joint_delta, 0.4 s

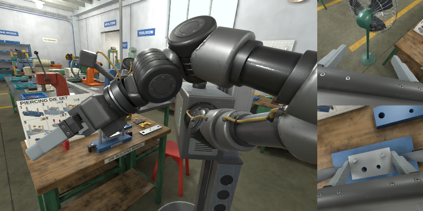R joints 115 0 -130 114 -70 -7 61, 519 -161 64, 36 -33 -87, -68 -73 0, 94. L joints 28 116 14 140 -65 4 -39, 409 449 385, 80 4 -60, -6 -99 -15, 110. Torso joints 650. Base. Camera 237 702 536, -1 -96 -29, -100 -1 6

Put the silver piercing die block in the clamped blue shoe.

R493492490498507492507490 L503500499500499502500500
